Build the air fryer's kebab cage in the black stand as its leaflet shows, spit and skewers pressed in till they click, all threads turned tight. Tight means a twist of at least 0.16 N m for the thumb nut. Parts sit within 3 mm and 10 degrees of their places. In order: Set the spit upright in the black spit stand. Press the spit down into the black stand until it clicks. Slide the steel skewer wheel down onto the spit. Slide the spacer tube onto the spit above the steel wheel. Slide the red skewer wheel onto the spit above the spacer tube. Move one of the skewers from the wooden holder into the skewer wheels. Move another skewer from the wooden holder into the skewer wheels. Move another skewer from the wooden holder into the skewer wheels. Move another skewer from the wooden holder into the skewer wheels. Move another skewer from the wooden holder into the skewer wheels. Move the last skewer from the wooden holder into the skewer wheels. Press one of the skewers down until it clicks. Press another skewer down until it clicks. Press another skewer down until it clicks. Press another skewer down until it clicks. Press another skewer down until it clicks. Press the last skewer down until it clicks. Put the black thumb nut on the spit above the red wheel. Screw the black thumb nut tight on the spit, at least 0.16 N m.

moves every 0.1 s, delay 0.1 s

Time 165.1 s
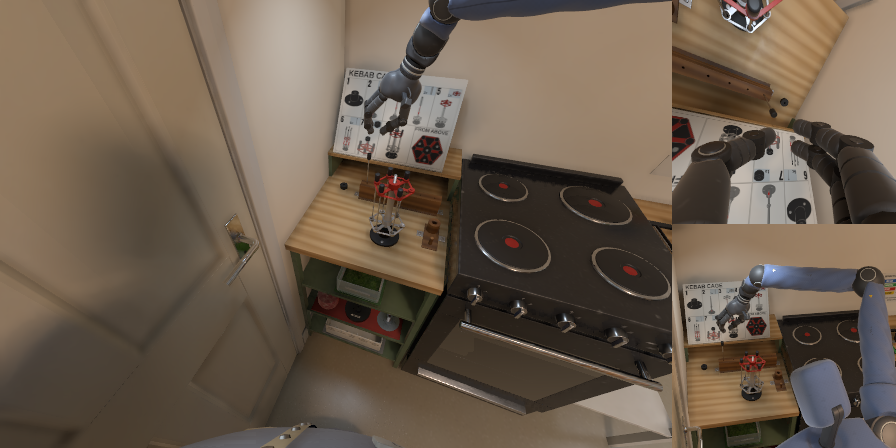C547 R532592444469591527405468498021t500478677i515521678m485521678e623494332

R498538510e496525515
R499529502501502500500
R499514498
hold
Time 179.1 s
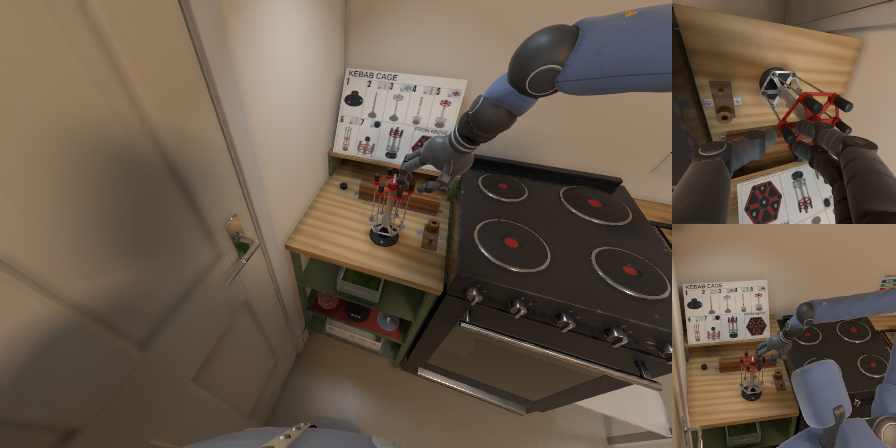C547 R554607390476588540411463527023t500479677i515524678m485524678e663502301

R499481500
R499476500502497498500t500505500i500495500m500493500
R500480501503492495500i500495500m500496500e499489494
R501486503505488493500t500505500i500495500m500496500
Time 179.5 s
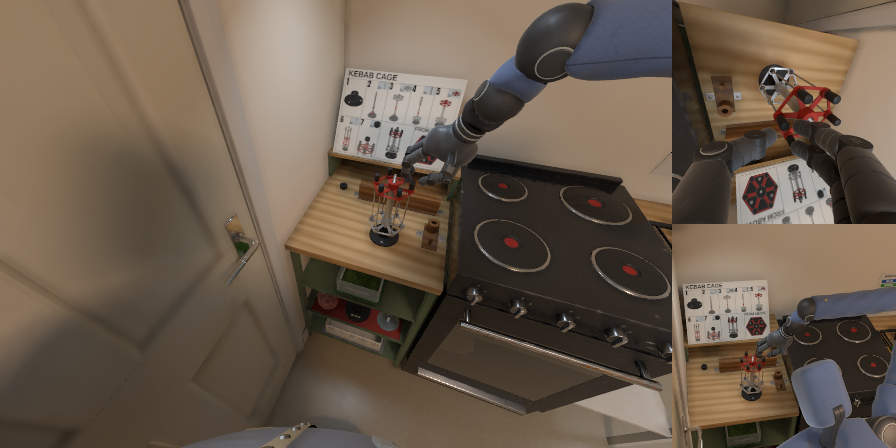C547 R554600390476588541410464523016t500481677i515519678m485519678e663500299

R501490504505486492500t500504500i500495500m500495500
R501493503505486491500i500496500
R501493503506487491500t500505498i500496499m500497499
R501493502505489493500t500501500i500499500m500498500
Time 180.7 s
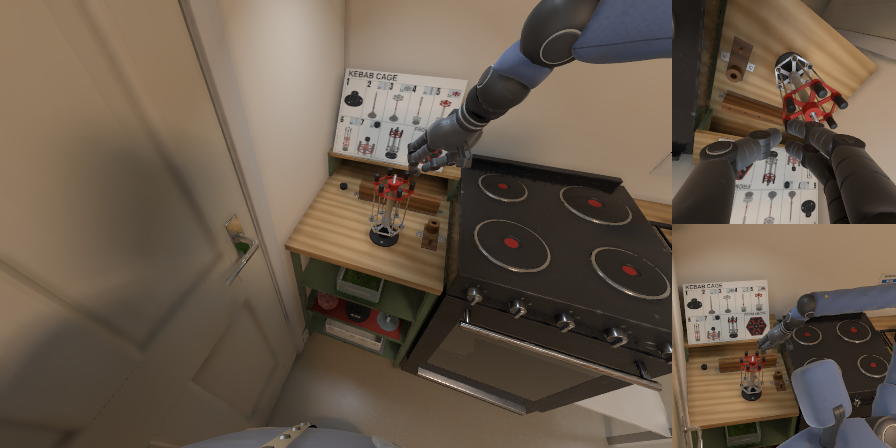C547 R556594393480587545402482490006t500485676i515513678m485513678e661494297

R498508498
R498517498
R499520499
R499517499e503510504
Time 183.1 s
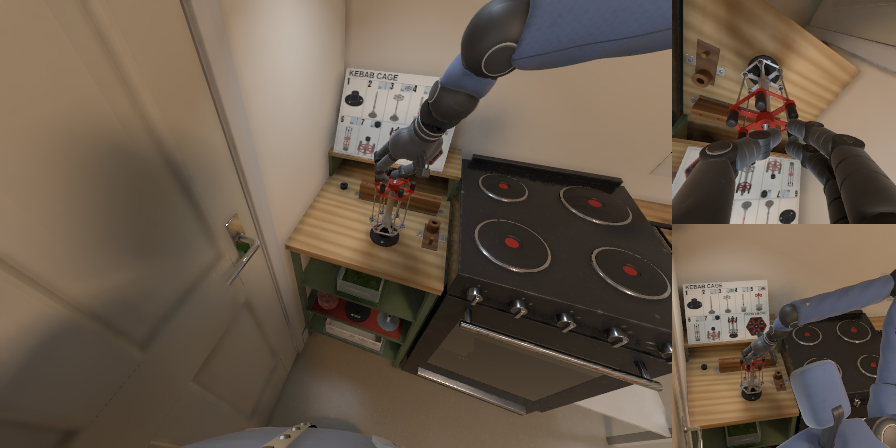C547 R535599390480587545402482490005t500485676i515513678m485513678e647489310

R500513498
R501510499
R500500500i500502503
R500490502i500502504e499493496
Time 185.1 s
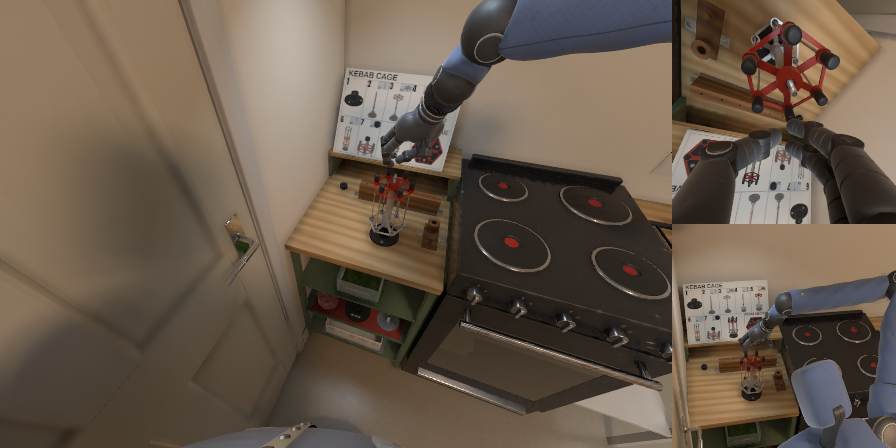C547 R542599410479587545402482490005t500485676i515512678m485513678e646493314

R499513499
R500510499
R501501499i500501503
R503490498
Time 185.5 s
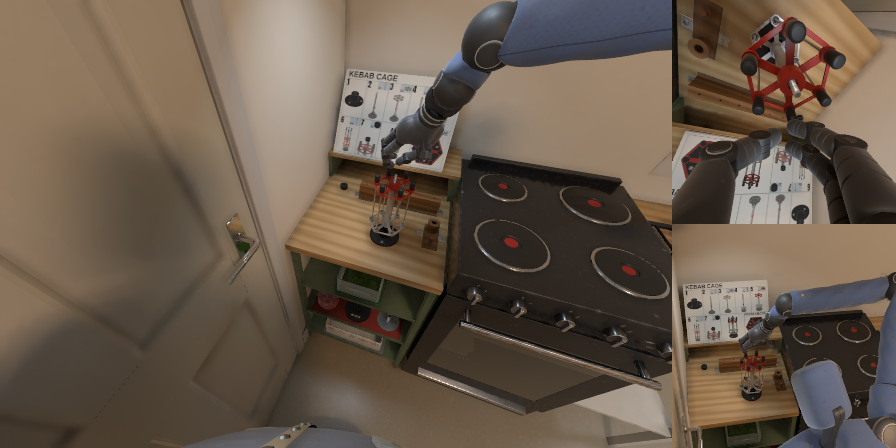C547 R543600410478586545402481490005t500485676i515513676m485513678e647495315

R514487493
R525488487e521499477
R526497486e522504479
R519507489i500499499e517509488
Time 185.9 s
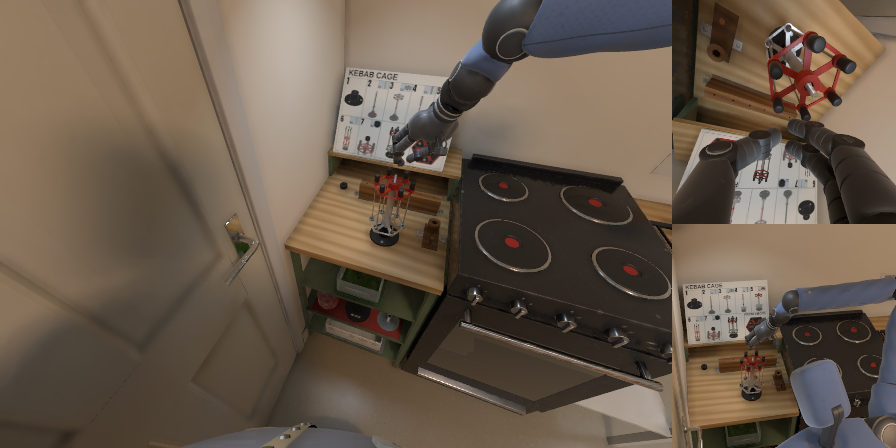C547 R550596407479587545402482490006t500485676i515514679m485513678e652493308

R509516495e510512498
R502518499
R499513499
R500512499i500501502
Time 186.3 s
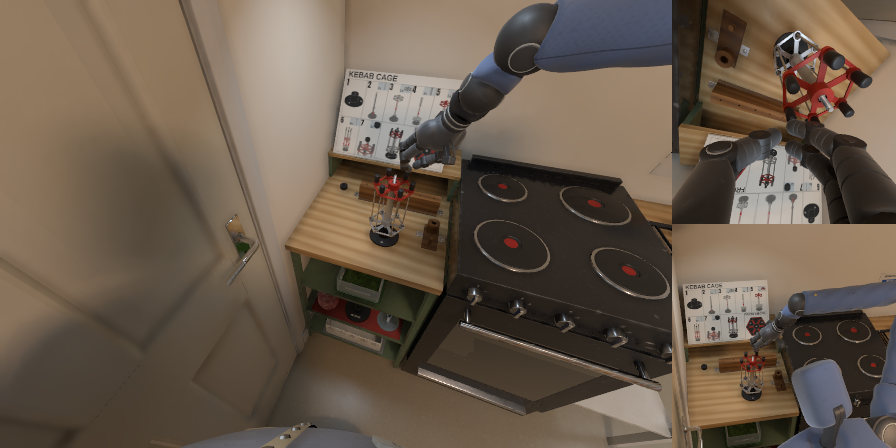C547 R554600406479586546402481490005t500485676i515512676m485513678e656497306

Ri500502503
Ri500502504
Ri500502504
Ri500502505
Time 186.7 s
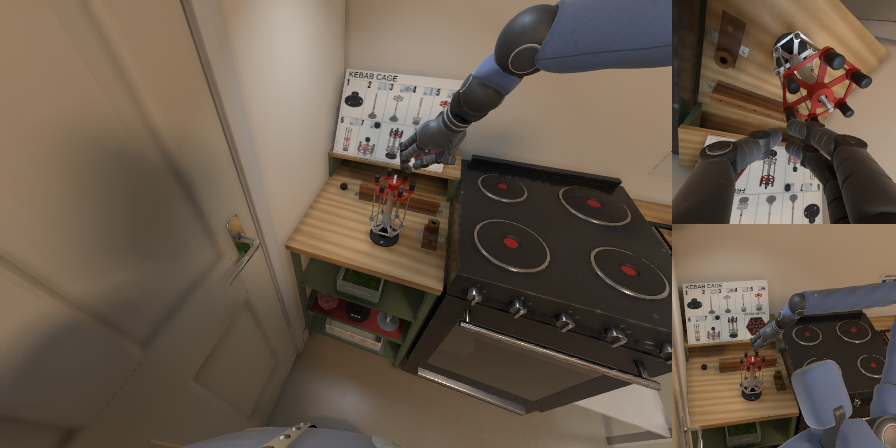C547 R554600406478586545402481490005t500485676i515512676m485513678e657497306

R500509499
R500498499i500503505
R498486501499500498500t500495500i500508504m500505500
R490479510497500497500t500487500i500518502m500514500e481483509
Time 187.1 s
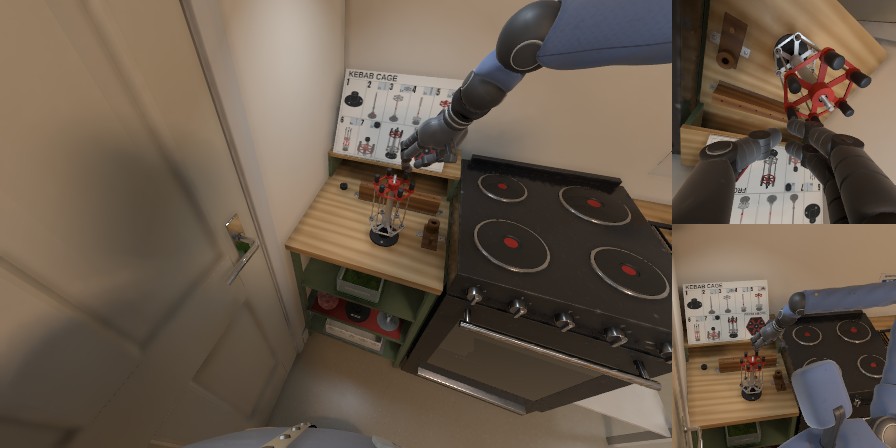C547 R555599405479587545402481490006t500485676i515514680m485513678e657497305

R480478520494501496500t500483500i500519499m500518500e467481523
R471487529491501495500i500512497e458496541
R468496536489501494500t500493500e452510552
R468501539488502494500
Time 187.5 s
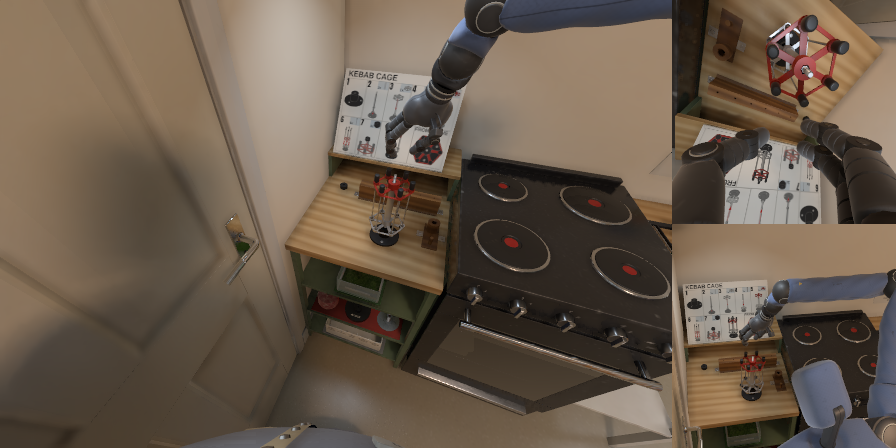C547 R546592415484592535401485492040t500469676i515531679m485530678e644491315

R469500538488502495500
R469499535489501495500
R470502533489501495500
R471506533490502495500
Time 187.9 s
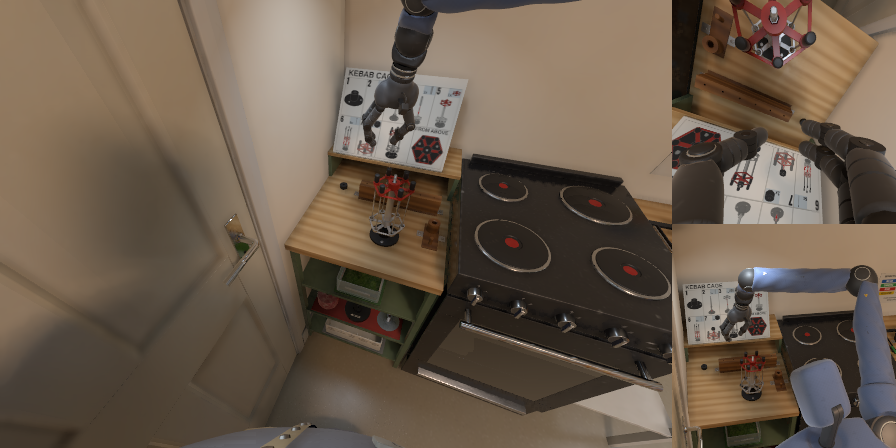C547 R534593430491598518400492496042t500467677i515532678m485531678e618492334

R470512532492501495500
R470520532493501495500
R471528530494501496500
R472537526495501497500
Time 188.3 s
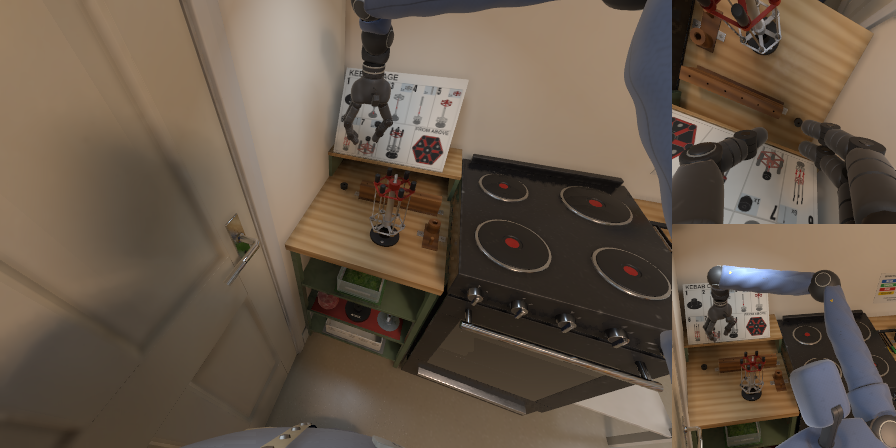C547 R522600444498600504400498499042t500467677i515532678m485531678e587497348

R475544521
R479548517500500499500
R483549514
R484550512
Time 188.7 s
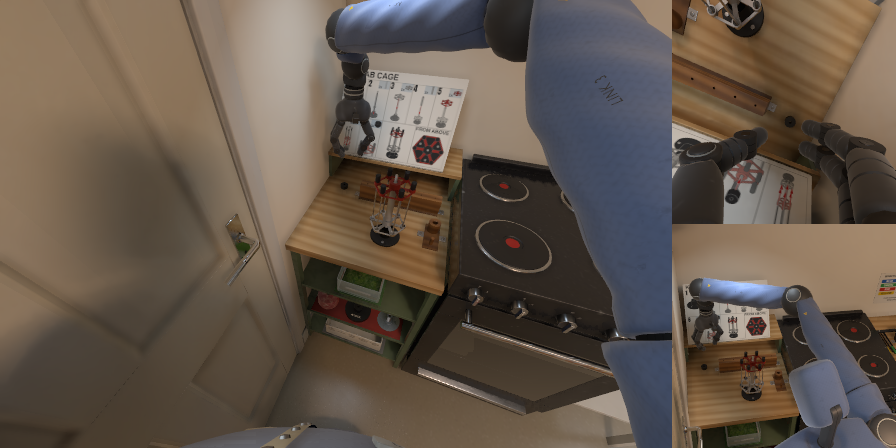C547 R512620453500600499400500499042t500467677i515532678m485531678e566512356

R486548509
R491543506
R496537503
R498531500
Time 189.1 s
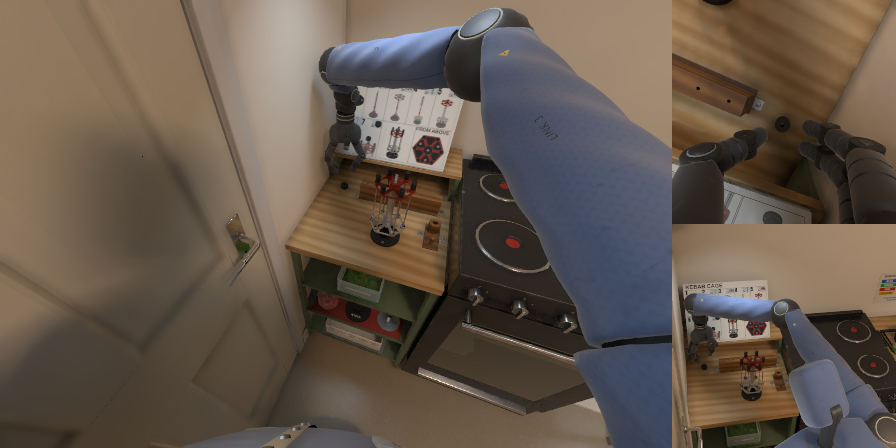C547 R507639457500600500400500499042t500467677i515532678m485531678e557528361

R499522499e494517503
R499510499
hold
hold
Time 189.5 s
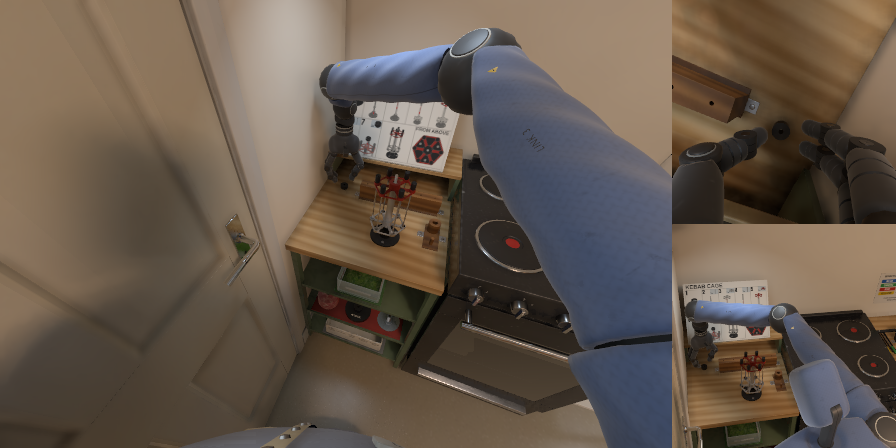C547 R507648457500600500400500499042t500467677i515532678m485531678e557533362

hold
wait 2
R500499498
hold
hold
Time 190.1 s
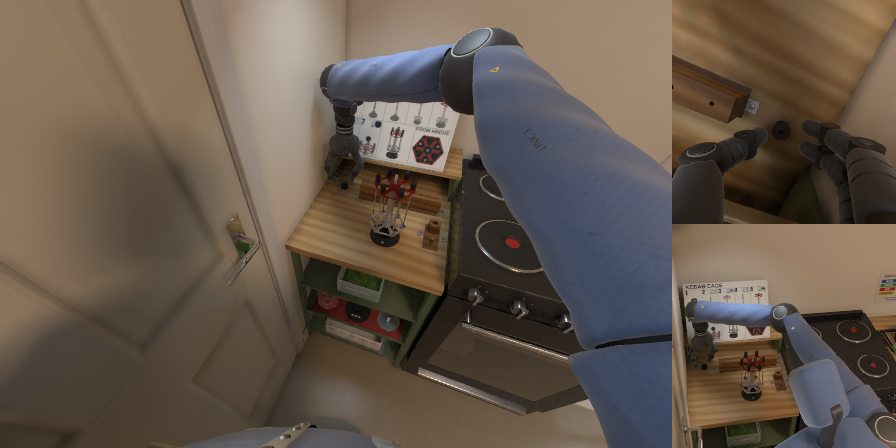C547 R507648457500600500400500499042t500467677i515532678m485531678e557533362

hold
R500507501
R502515503
R502519503
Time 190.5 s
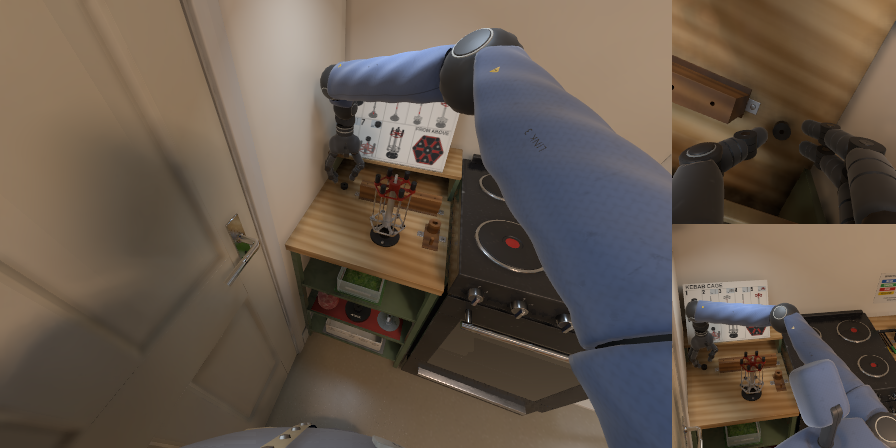C547 R507649458500600500400500499042t500467677i515532678m485531678e557534362

R502516503
R502514502
R502512501
R501508500
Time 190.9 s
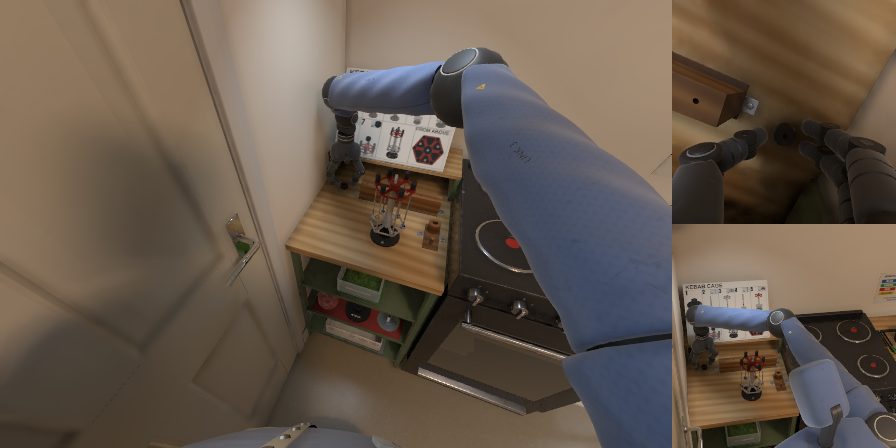C547 R509656459500600500400500499042t500467677i515532678m485531678e555540362

hold
hold
Rt500504500i500496500m500496500
Rt500505500m500495500
Rt500505500i500495500
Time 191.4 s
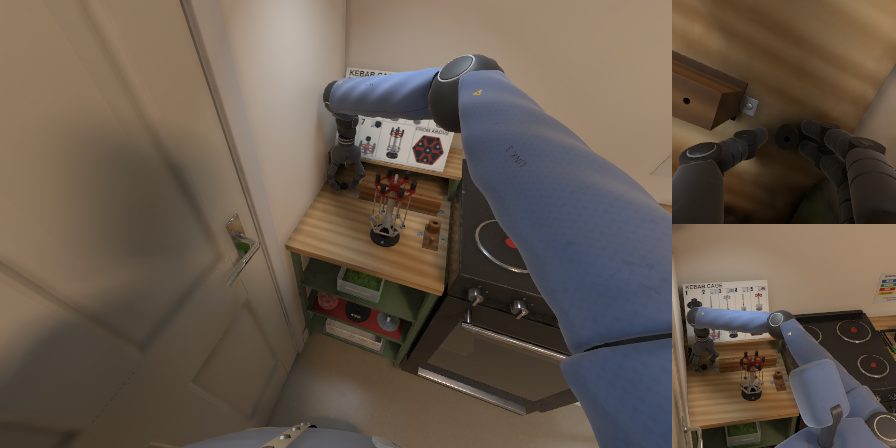C547 R509659460500600500400500499041t500468677i515531678m485531678e555542363

Rt500505500i500495500m500495500
Rt500505500i500496500m500495500
Rt500505500i500496500m500495500
Rt500505500i500496500m500495500
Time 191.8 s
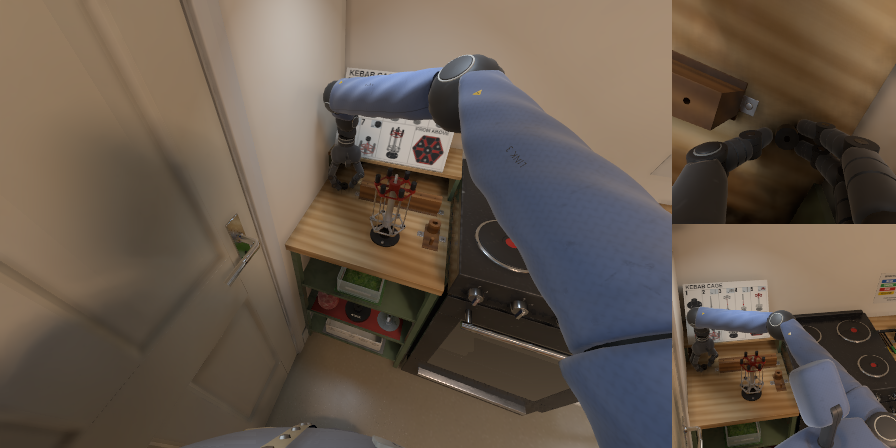C547 R509659460500600500400500499028t500475676i515525678m485524678e555542363

Rt500499500i500496500m500499500
Rt500499500i500495500
Rt500506498i500498499m500496499
Rt500515495i500493497m500490497
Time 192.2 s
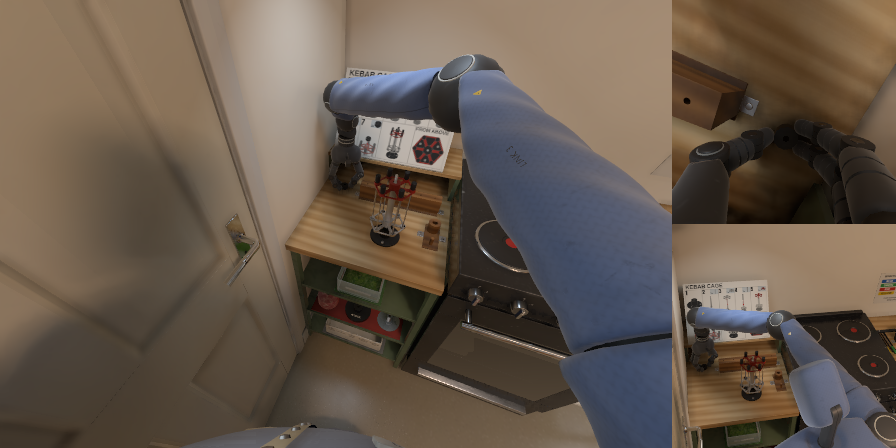C547 R509659460500600500400500499025t500475677i515522678m485523678e555542363

Rt500515495
R499496498t500514495i500491497m500489496
R498486497t500514495i500490497m500488496
R496474495m500487496
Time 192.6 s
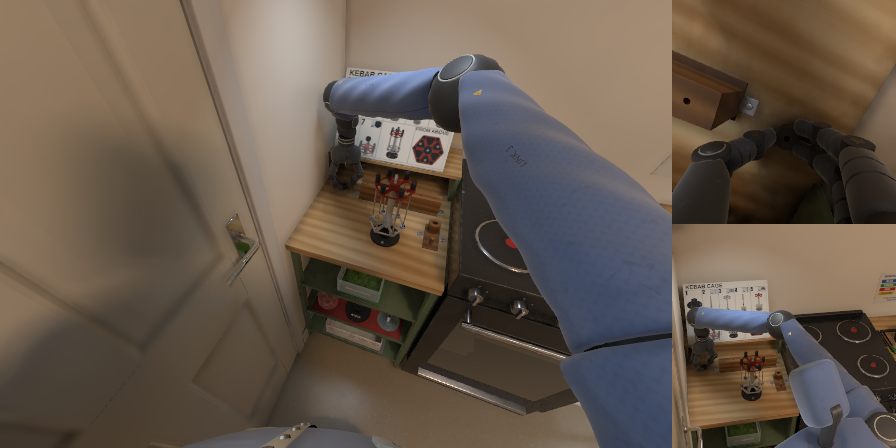C547 R509658460500600500400500499021t500479676i515522678m485522678e555542363

R495463493i500489496
R495456492500499500500t500514494m500487495e498473496
R499449490500494500500t500515494m500486495
R503446487499488500500
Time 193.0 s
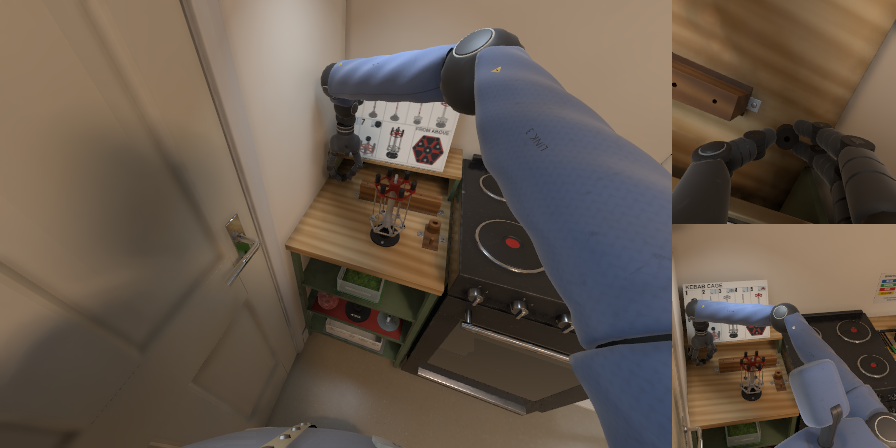C547 R507644458500600501400500499020t500479676i515521677m485522678e558531361

R507446484499484500500t500516493i500488496m500485495
R507446483499482500500t500518492i500487495m500484494
R507446482499481500500t500519492i500486495m500483494
R507447482499481500500e505461486
